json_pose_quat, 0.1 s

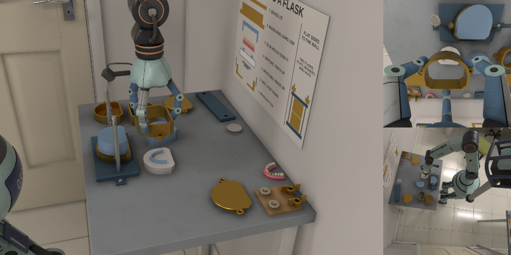R 380 -10 144, 0 -1 -100, 48 88 -1, 78, tips 0 -50 146, 40 22 147, -41 22 146. Base. Camera 245 -788 605, 24 82 -53, 96 -27 3
{"arm": {"position": [0.380, -0.010, 0.144], "rotation": [0.004, 0.246, 0.969, -0.006], "gripper": 0.078, "thumb": [0.000, -0.050, 0.146], "index": [0.040, 0.022, 0.147], "middle": [-0.041, 0.022, 0.146]}, "base": [0.000, 0.000, 0.000]}

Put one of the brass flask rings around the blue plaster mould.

{"arm": {"position": [0.352, 0.036, 0.161], "rotation": [0.002, 0.249, 0.968, 0.000], "gripper": 0.064, "thumb": [0.000, -0.035, 0.145], "index": [0.017, 0.010, 0.141], "middle": [-0.018, 0.011, 0.141]}}
